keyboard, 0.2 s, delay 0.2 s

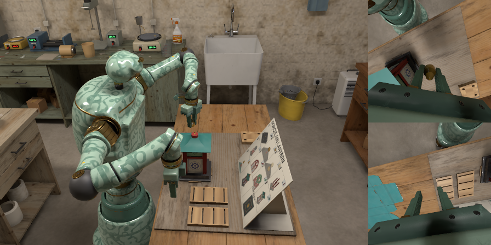R -68 777 792, 0 100 0, 9 0 100, 39. L 6 825 1304, 0 100 1, 68 -1 73, 27. Base. Camera 1839, -2 53 85, 100 4 0

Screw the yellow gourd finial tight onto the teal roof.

L> d3 r28 s44 q10 x27
